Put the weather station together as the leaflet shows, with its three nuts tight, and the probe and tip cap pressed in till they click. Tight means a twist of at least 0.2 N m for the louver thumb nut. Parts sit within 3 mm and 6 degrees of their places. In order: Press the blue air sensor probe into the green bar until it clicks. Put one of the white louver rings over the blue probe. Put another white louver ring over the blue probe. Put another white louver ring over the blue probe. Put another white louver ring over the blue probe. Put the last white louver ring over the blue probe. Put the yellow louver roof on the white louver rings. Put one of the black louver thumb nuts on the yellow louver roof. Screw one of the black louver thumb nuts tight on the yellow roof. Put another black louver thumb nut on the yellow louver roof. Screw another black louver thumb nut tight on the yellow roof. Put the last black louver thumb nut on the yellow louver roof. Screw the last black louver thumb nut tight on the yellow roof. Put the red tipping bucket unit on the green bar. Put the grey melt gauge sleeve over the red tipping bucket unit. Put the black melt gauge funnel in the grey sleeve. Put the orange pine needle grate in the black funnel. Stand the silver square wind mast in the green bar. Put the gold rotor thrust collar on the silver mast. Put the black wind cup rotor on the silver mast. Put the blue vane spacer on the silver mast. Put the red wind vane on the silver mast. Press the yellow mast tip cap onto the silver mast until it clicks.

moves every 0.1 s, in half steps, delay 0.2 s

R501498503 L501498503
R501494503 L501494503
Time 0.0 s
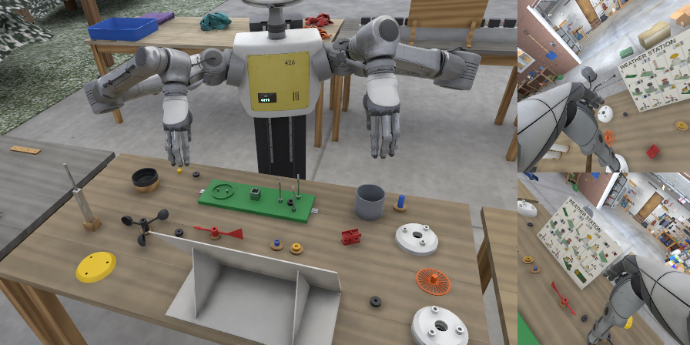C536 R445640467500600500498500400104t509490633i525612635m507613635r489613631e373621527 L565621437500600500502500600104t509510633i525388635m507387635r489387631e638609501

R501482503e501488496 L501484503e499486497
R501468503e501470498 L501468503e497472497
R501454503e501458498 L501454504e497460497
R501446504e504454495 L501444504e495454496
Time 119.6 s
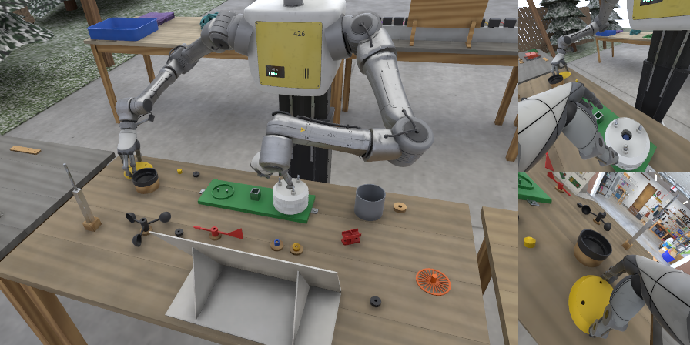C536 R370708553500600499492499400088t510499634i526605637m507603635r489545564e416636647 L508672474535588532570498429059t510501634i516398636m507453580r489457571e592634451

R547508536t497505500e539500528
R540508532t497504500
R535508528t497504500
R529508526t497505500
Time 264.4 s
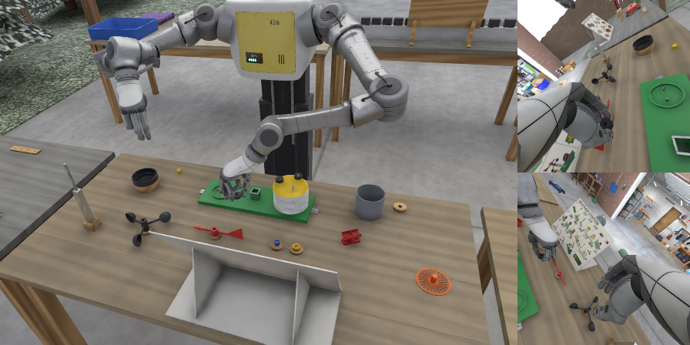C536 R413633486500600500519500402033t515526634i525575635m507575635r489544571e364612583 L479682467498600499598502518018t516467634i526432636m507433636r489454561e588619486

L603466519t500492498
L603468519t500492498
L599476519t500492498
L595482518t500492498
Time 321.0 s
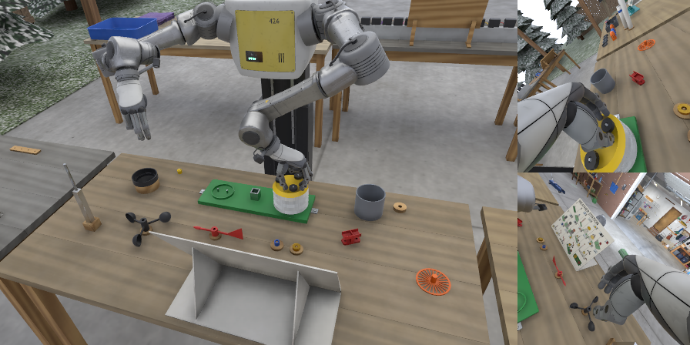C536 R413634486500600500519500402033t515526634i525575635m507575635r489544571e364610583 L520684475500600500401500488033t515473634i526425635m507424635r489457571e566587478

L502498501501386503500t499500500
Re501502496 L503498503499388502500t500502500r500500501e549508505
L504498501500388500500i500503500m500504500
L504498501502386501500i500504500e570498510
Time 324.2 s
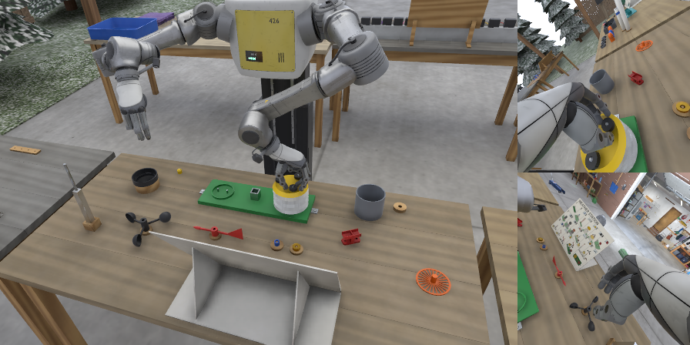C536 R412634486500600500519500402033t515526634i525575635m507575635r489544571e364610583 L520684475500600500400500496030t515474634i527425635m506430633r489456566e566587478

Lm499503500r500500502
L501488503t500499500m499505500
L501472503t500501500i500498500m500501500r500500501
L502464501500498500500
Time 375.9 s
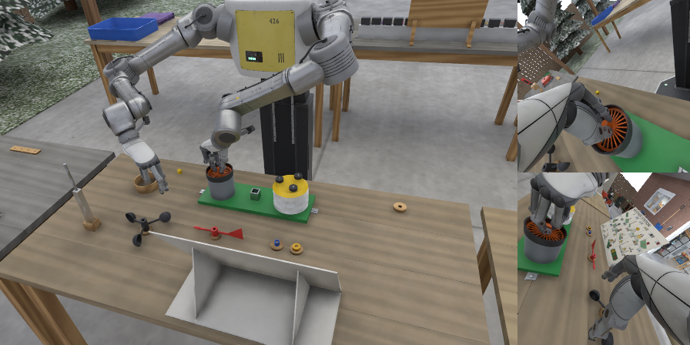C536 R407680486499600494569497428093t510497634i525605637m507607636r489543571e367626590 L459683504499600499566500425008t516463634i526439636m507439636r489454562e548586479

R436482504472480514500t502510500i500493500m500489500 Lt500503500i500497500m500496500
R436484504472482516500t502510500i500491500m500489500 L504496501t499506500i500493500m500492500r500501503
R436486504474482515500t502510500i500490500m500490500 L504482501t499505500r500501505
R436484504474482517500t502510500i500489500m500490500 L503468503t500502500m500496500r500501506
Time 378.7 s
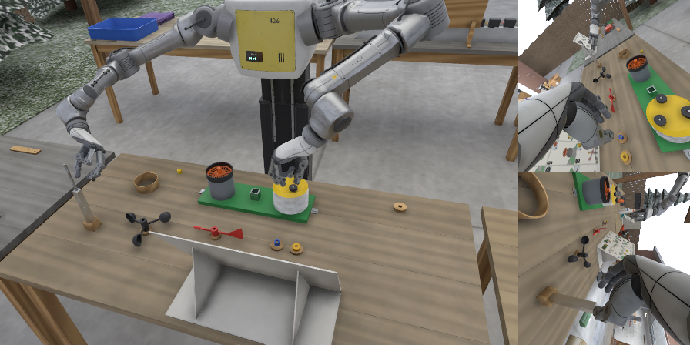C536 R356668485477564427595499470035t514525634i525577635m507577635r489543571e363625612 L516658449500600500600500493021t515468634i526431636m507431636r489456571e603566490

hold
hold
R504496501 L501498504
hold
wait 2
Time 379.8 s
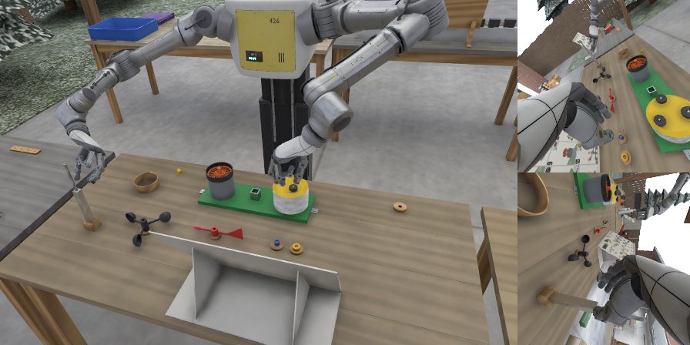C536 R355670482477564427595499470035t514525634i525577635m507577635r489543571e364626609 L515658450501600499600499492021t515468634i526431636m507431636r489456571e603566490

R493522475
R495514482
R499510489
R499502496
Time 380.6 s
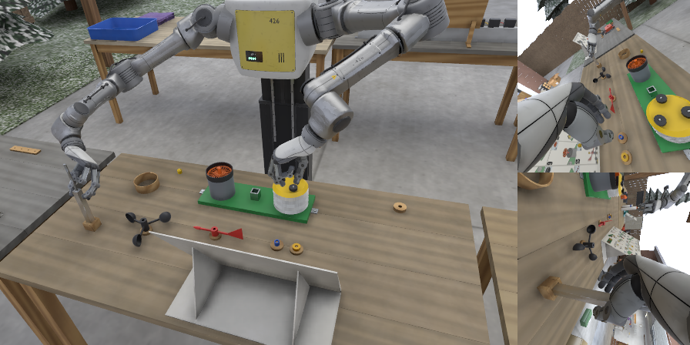C536 R352678473477564427595500470035t514525634i525577635m507577635r489543571e367632598 L515658450500600500600500492021t515468634i526431636m507431636r489456571e603566490

hold
Rt501504500i500495500m500495500
Rt500503500i500495500m500495500
Rt500503500i500495500m500495500
Rt500503500i500495500m500495500
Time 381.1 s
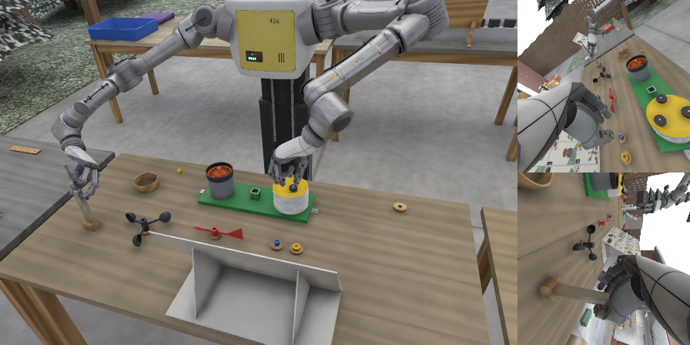C536 R352678473477564427595500470026t515529634i525571635m507572635r489543571e367632598 L515658450500600500600500492021t515468634i526431636m507431636r489456571e603566490

Rt501503500i500495500m500495500
Rt501504500i500495500m500495500
Rt499500500i500499500m500499500
Rt500506499i500498499m500499499
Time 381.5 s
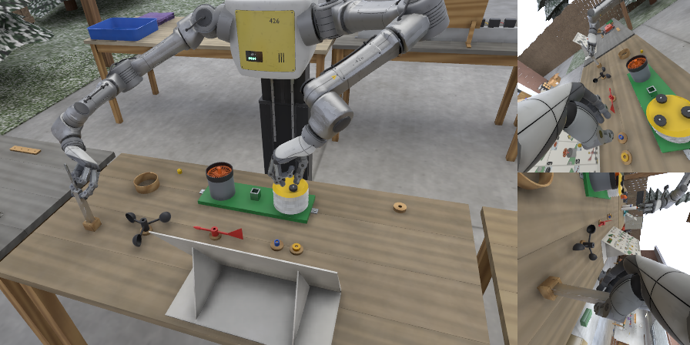C536 R352678473477564427595500470018t515531634i526566636m507566635r489543571e367632598 L515658450500600500600499492021t515468634i526431636m507431636r489456571e603566490

Rt501511497i499496498m499497498r500500497
Rt501514496i499494498m499495497
Rt501513497r500500497
Rt501513497i499492498m500493498r500500497
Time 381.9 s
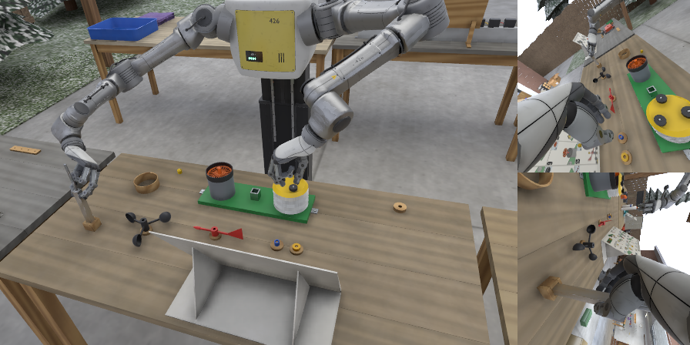C536 R352678473477564427595500470016t515532634i526565636m507565635r489543570e367632598 L515658450500600500600500492021t515468634i526431636m507431636r489456571e603566490

Rt501512497r500500497
Rt501513497r500500497
Rt501513496r500501497
R502488501t501513496r500501497
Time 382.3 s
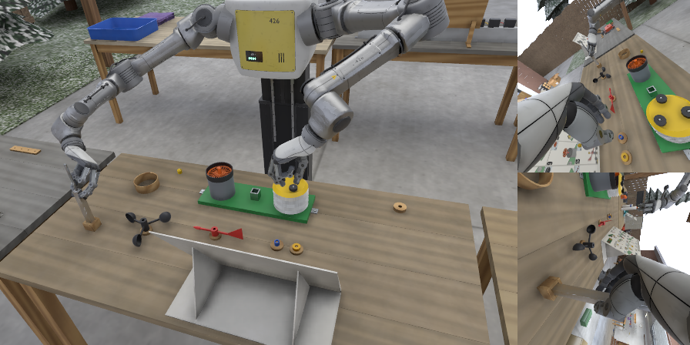C536 R352678473477564427595500470015t516532634i526564636m507564635r489543565e367632598 L515658450500600500600500492021t515468634i526431636m507431636r489456571e603566490

R502478501t501514496r500501497
R501470503t501514496r500501498
R503468503t501513496
R503468503t501513496r500502499
R501470503t501513496
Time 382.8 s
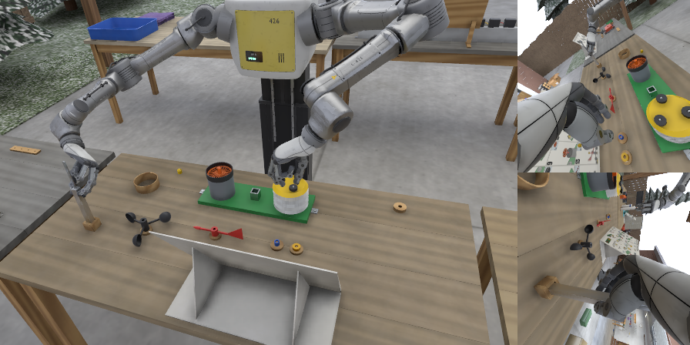C536 R352675473477564427595500470015t516532634i526564636m507564636r489545561e367630598 L515658450500600500600499492021t515468634i526431636m507431636r489456571e603566490

R502470501t501513496
R504470501500498500500t501513496e494482494
R513466500500494500500t501513496
R526462498500488500500t501513496
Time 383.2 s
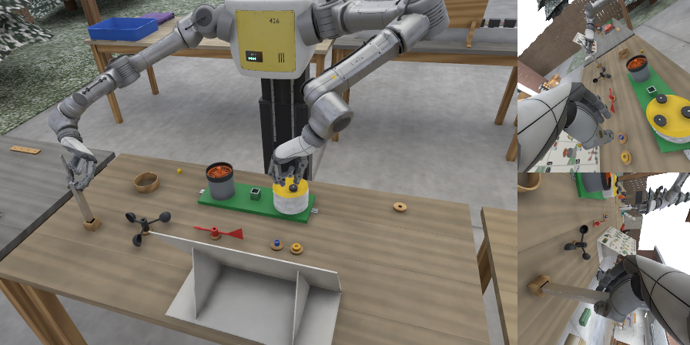C536 R353669473477564427595500470015t516532634i526564636m507564636r489547560e365628599 L515658450500600500600499492021t515468634i526431636m507431636r489456571e603566490

R553464492500480500500t501513496
R578468487500474500500t501513496
R596476483500470500500t501513497
R603480481500468500500t501513497
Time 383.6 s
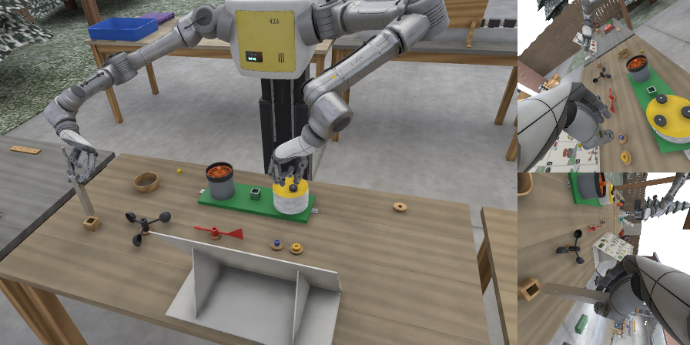C536 R358662472483564425598500478015t516532634i526564636m507564636r489547560e364624598 L515658450501600500600499492021t515468634i526431636m507431636r489456571e603566490

R605486480500466500500t501513497e516504451
R607488480501466498500t501514496e518502445
R607490482501466498500t501514496e522506444
R607492486500466500500t501514496e525510443
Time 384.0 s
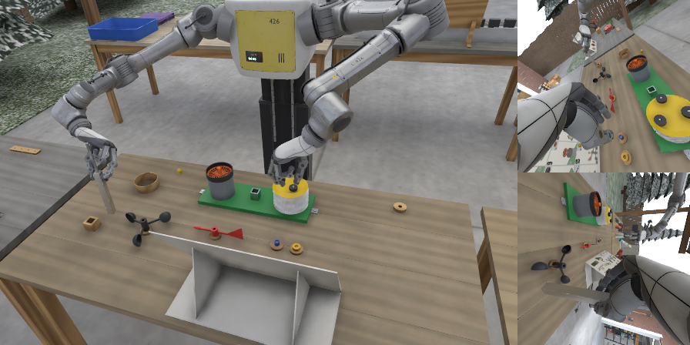C536 R380658468500564423600500501015t516532634i526564636m507564636r489547560e366625590 L515658450501600500600499492021t515468634i526431636m507431636r489456571e603566490

R608492491500466500500t501513496e526510445
R608494497500468500500t501513496e525510447
R606492503500468500500t501513496e526508452 L501498503
R606492509501466498500t501513496e528508452
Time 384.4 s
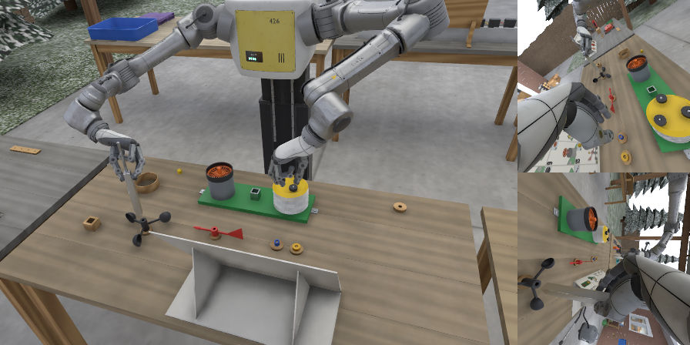C536 R403657465519564426597500525015t516532634i526564636m507564636r489547560e371627580 L515658450501600500600499492021t515468634i526431636m507431636r489456571e603566490

R606492516501466498500t501513497e527506454
R605492521500468500500t501513497
R604492529500468500500t501513497
R602492535501466498500t501514496
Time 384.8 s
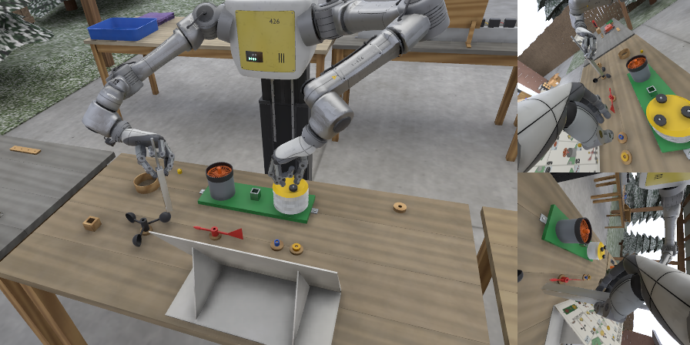C536 R426656466536564432588500547015t516532634i526564636m507564636r489547560e375628572 L516658450500600500600500492021t515468634i526431636m507431636r489456571e603566490

R598494540501466498500t501514496
R597494544500466500500t501513496
R595494550500468500500t501513496e528506467
R595494552500466500500t501513496e528504467
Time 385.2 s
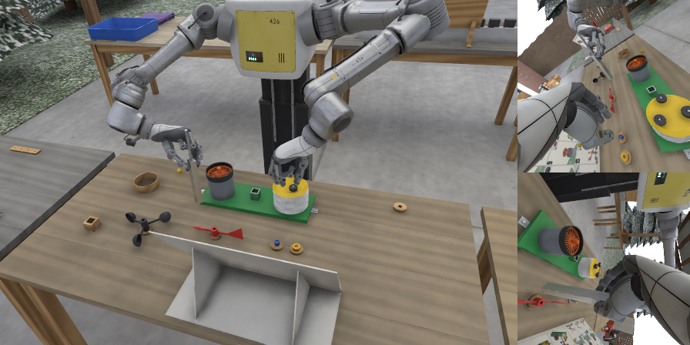C536 R448655473552564443574500567015t516532634i526564636m507564636r489547560e380631565 L516658450500600500600500492021t515468634i526431636m507431636r489456571e603566490

R594496554500466500500t501513497e533506464
R592502553502468501500t501513497e538510462
R588508547503470499500t501513497e541514463
R579516542501470498500t501514496e543516465
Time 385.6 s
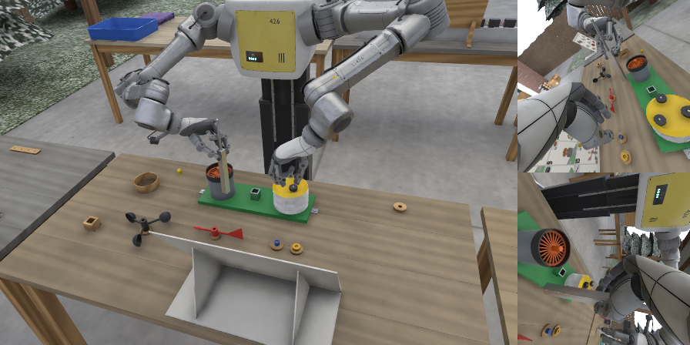C536 R469655484564564457556500583015t516532634i526564636m507564636r489547560e386632559 L516658450500600500600500492021t515468634i526431636m507431636r489456571e603566490

R558526534500476500500t501514496
R535536522500484500500t501513496
R515534511500492500500t501513496
R503524505t501513496
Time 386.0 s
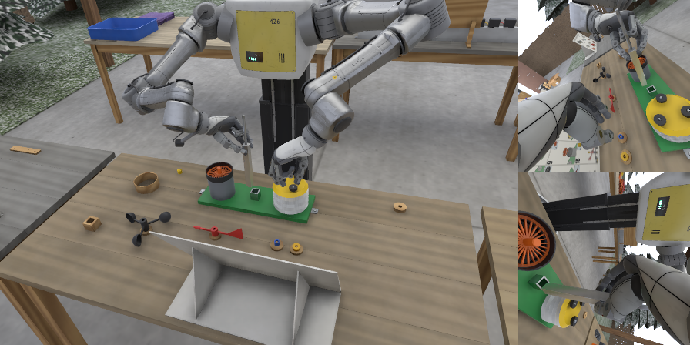C536 R486658493571564471538500592015t516532634i526564636m507564636r489547560e394635553 L516658449500600500600500492021t515468634i526431636m507431636r489456571e603566490

R499512504t501513496
Rt501513497
R499498504t501513497
Rt501513497
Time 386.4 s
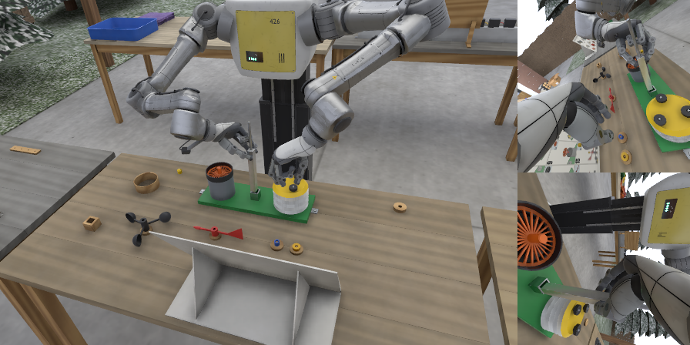C536 R488664494572564474535500594015t516532634i526564636m507564636r489547560e396638553 L516658450500600500600500492021t515468634i526431636m507431636r489456571e603566490

Rt501513496
Rt501513496
R497498503t501513496
R495498503t501513497
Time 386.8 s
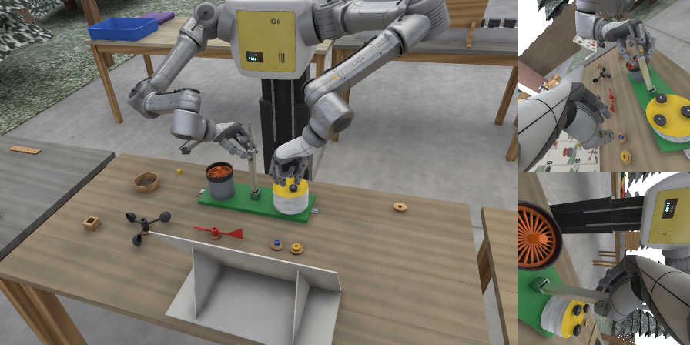C536 R488664494572564473535500594015t516532634i526564636m507564636r489547560e396638553 L516658450500600500600500492021t515468634i526431636m507431636r489456571e603566490

Rt501513497
R499498504t501513497
Rt501513496
Rt501513496
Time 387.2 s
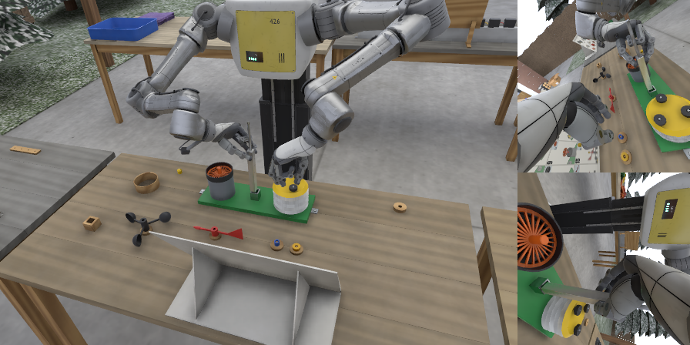C536 R487664494572564473535500594015t516532634i526564636m507564636r489547560e396638553 L516658450500600500600500492021t515468634i526431636m507431636r489456571e603566490

R499498502501498498500t501513496
R501498503501496498500t501513497
R501498503503496499500t501513497
R501498503503496499500t501513497
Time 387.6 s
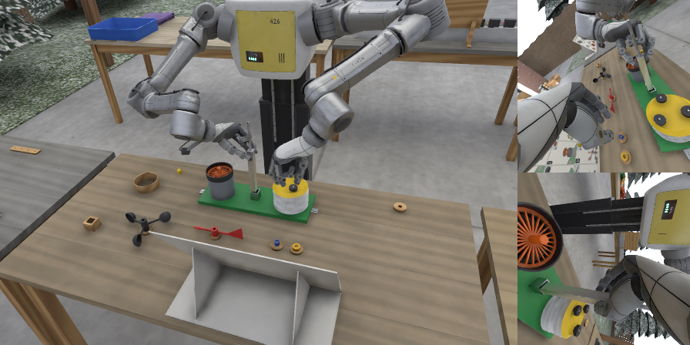C536 R487664494573564474534499594015t516532634i526564636m507564636r489547560e396638553 L516658450500600500600500492021t515468634i526431636m507431636r489456571e603566490

R501498503t501513496
Rt501513496
Rt501513496
Rt501513497
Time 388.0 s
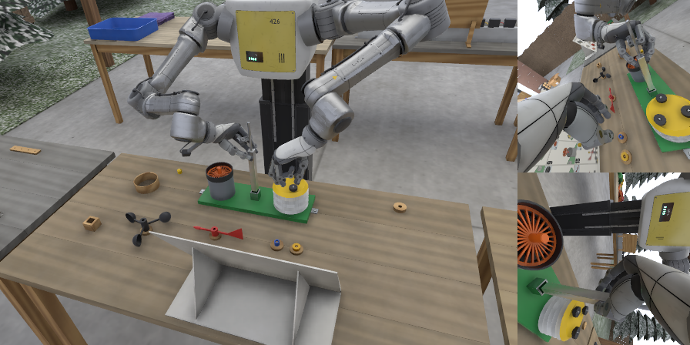C536 R488665494574564477532497595015t516532634i526564636m507564636r489547560e397638552 L516658449500600500600500492021t515468634i526431636m507431636r489456571e603566490

Rt501513497
R499500504t501513497
R499504502501500498500t501513496
R499506502t501513496
R499506504t501513496
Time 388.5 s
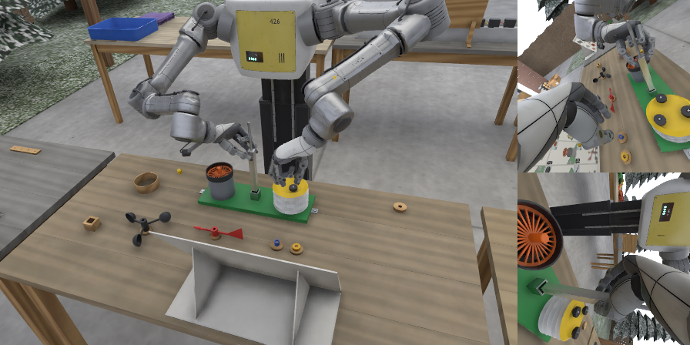C536 R488665494574564477532498595015t516532634i526564636m507564636r489547560e397638552 L516658450500600500600500492021t515468634i526431636m507431636r489456571e603566490

R499506504t501513497
R499506504t501513497m500494497
R499504502t501513497
Rt501514496
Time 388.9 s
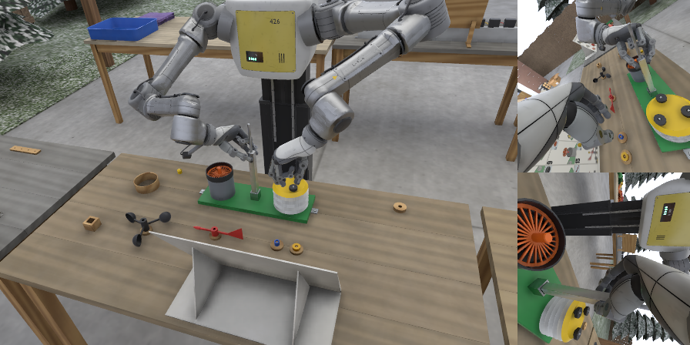C536 R488666494574563477532497595015t516532634i526564636m507564636r489547560e398639553 L516658450500600500600500492021t515468634i526431636m507431636r489456571e603566490

Rt501514496m499494497
R499498504t501513496
hold
R499506504
R499518504
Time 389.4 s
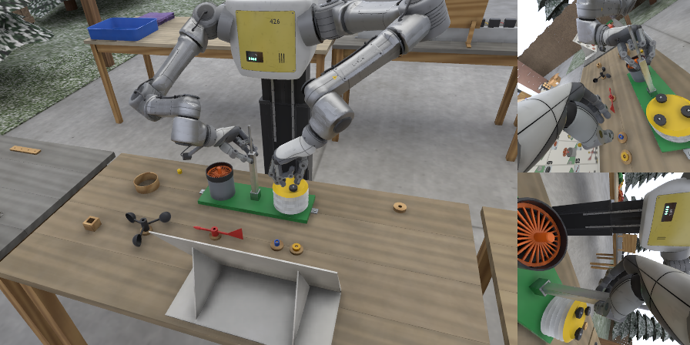C536 R488667494574563477532497595015t516532634i526564636m507564635r489547560e398640553 L516658450500600500600500492021t515468634i526431636m507431636r489456571e603566490

R499526502500498500500
R497524501
R499518502
R501512504
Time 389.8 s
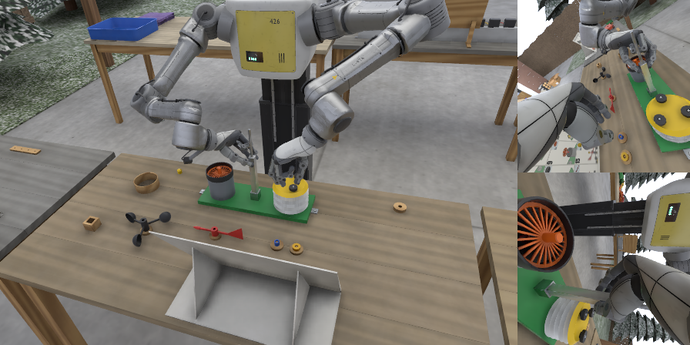C536 R488671494574563478531497595015t516532634i526564636m507564635r489547560e399641553 L516658450500600500600500492021t515468634i526431636m507431636r489456571e603566490

R499506504
hold
R499500502
hold
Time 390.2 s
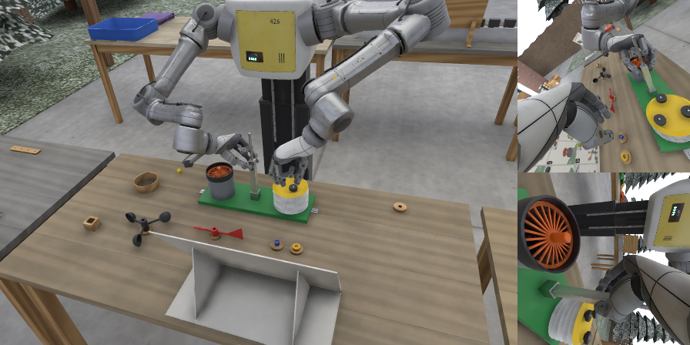C536 R488674494574563478531497595015t516532634i526564636m507564635r489547560e399642554 L516658450500600500600500492021t515468634i526431636m507431636r489456571e603566490

hold
Lt500501500i500497500m500500499
Lt498510502i498487503m499508494
Lt496524502i496473502m498520475
Lt494533500i493468500m499519460
Lt496530497i495472496m500510459
